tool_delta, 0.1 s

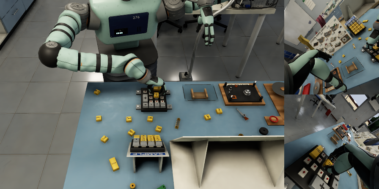R 61 730 702, 4 100 1, 100 -4 3, 17, tips 13 24 104, 18 53 105, 3 52 105. L 242 509 806, 0 100 0, -24 0 97, 81, tips 13 10 103, 18 -89 104, 3 -90 105. Base. Camera 1575, 0 72 69, 100 0 0

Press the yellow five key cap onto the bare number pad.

R500500505500500498486t501511497i500494498m500496498 L500500500500500500500 B500500500
